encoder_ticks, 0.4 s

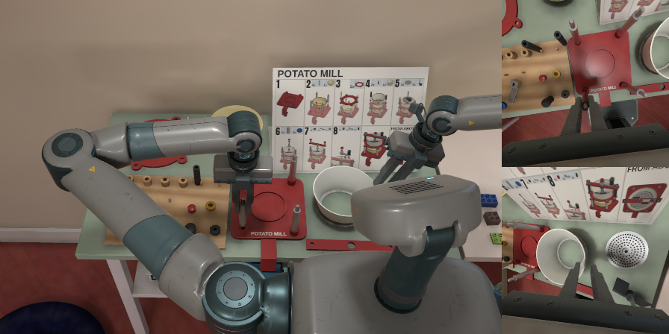R joints 117 37 -125 118 -71 48 -113, 528 -114 109, 0 31 -95, 1 -95 -31, 26. L joints 95 55 -90 136 95 -91 82, 431 243 122, 0 0 -100, 1 -100 0, 16. Torso joints 615. Base. Camera -299 214 1131, 65 1 -76, 3 -100 1
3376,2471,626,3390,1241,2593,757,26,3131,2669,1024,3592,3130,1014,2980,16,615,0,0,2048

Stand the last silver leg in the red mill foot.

3376,2471,626,3390,1242,2593,757,26,3118,2668,1017,3592,3112,1021,2981,8,615,0,0,2048
